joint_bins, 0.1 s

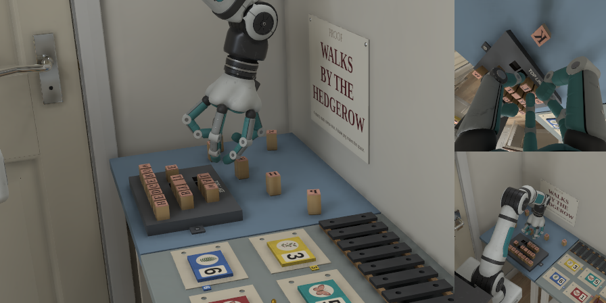R joints -10 42 92 6 63 105, 560 111 81, -30 4 -95, -14 -99 0, 28, tips 0 -28 147, 26 -9 108, 11 15 147, -11 15 147, -26 -8 108. Torso joints 670. Camera 107 -1126 559, 33 88 -34, 93 -37 -6

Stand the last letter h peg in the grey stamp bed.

133 128 128 123 113 126 45 128 128 128 128 128 128 128 128 128 128 128 128 128 128 128 128
